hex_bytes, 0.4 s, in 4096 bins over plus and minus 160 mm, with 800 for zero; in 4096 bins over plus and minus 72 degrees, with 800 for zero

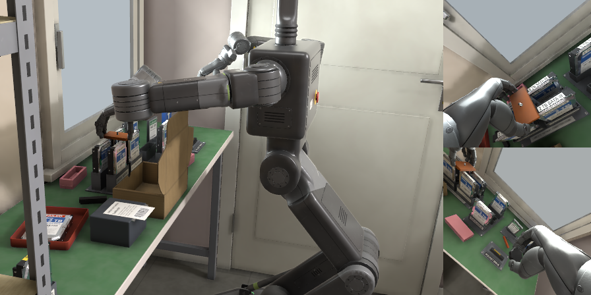R -27 461 1940, 0 100 0, -100 0 6, 26, tips 15 28 124, 21 68 125, 4 69 125, -13 64 122, -27 66 110. L -312 531 1588, 0 100 0, 97 0 -22, 75, tips 15 -4 125, 21 -93 125, 4 -94 125, -13 -88 121, -27 -89 109. Base. Camera 1452, 2 33 94, 100 -5 0

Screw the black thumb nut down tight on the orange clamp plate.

800800800800800800E398008008008008008008008008008008008008008008008017FC80680080080029B7EC95780D80870C7F47FE76680A8007D18008027DB7F2800800800
